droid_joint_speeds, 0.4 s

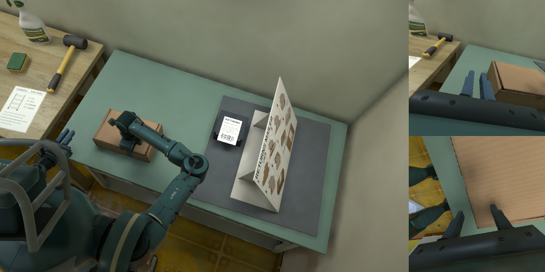R joints 75 19 -87 93 79 -90 -15, 426 -27 101, -6 -1 -100, 100 -1 -6, 60. L joints 35 70 -91 138 -43 -74 104, 395 240 133, 97 -1 -25, -1 -100 -2, 14. Torso joints 431. Base. Camera 18 -396 1262, 43 9 -90, 29 -95 5

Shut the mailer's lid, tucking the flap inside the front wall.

[-0.04, -0.05, 0.03, -0.18, 0.14, -0.04, -0.14, 0.45, 0.00, 0.00, 0.00, 0.00, 0.00, 0.00, 0.00, 0.87, 0.000, 0.000, 0.000, 0.000]
